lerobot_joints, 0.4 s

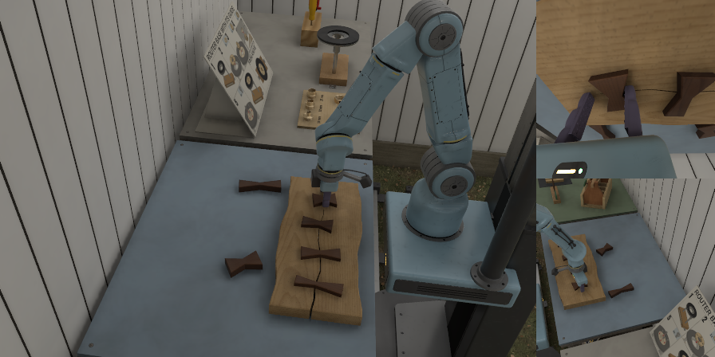R joints -9 13 8 139 -13 32 4, 360 85 48, 1 -1 -100, -16 99 -1, 47. Torso joints 459. Camera 388 1124 970, 9 -76 -64, -99 -14 3
{"j1.pos": -9.2, "j2.pos": 12.6, "j3.pos": 7.7, "j4.pos": 139.5, "j5.pos": -13.0, "j6.pos": 32.4, "j7.pos": 3.6, "grip.pos": 65, "t1.pos": 459.0}

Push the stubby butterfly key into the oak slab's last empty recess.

{"j1.pos": -8.9, "j2.pos": 9.2, "j3.pos": 8.3, "j4.pos": 138.1, "j5.pos": -13.3, "j6.pos": 37.9, "j7.pos": 1.3, "grip.pos": 65, "t1.pos": 459.1}
